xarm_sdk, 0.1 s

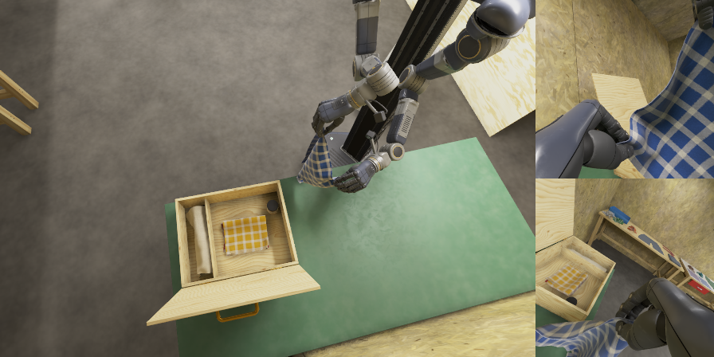R 509 50 1243, 18 -1 -98, 83 -53 16, 0, tips 15 43 123, 21 57 126, 5 53 125, -12 50 121, -28 52 110. L 531 177 1081, 74 -41 -53, -66 -32 -68, 0, tips 13 -40 125, 17 -51 126, 4 -48 125, -13 -47 122, -28 -49 109. Base. Camera 984 304 2060, -26 -29 -92, -74 67 0
right.set_servo_cartesian([509.5, 50.5, 1242.5, 170.7, -5.2, 58.0])
right.set_gripper_position(0)
right.move_thumb(15.3, 42.7, 122.8)
right.move_index(21.2, 56.5, 125.6)
right.move_middle(4.7, 53.4, 124.6)
right.move_ring(-12.4, 49.8, 121.5)
right.move_little(-27.7, 51.8, 109.6)
left.set_servo_cartesian([531.3, 177.4, 1081.1, -127.9, -30.3, -97.2])
left.set_gripper_position(0)
left.move_thumb(12.7, -40.0, 124.7)
left.move_index(17.0, -51.0, 125.5)
left.move_middle(3.9, -48.3, 125.3)
left.move_ring(-12.8, -47.3, 122.0)
left.move_little(-27.9, -49.0, 108.7)
base.move(0.0, 0.0, 0.0)

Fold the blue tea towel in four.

right.move_thumb(17.7, 58.3, 115.7)
right.move_index(19.9, 44.0, 120.5)
right.move_middle(4.5, 49.6, 122.7)
right.move_ring(-12.4, 50.4, 121.3)
right.move_little(-27.7, 52.6, 109.6)
left.set_servo_cartesian([530.8, 177.6, 1081.1, -128.2, -30.2, -97.1])
left.move_thumb(17.9, -63.9, 114.2)
left.move_index(19.3, -36.4, 120.0)
left.move_middle(4.6, -42.1, 122.0)
